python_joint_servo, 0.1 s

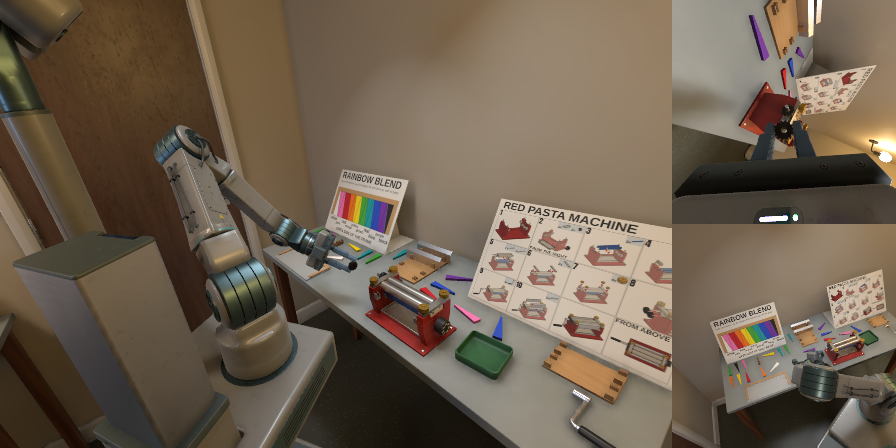R joints -63 44 -49 135 -50 40 -141, 409 -77 912, 11 -88 -45, 37 -39 85, 25. Torso joints 492. Base. Camera -308 -415 1371, 82 42 -38, 41 -91 -13
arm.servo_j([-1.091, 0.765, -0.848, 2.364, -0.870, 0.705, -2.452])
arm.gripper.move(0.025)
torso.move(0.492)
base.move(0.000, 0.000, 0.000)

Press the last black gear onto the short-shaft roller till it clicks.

arm.servo_j([-1.142, 0.919, -0.915, 2.471, -1.021, 0.555, -2.330])
arm.gripper.move(0.000)
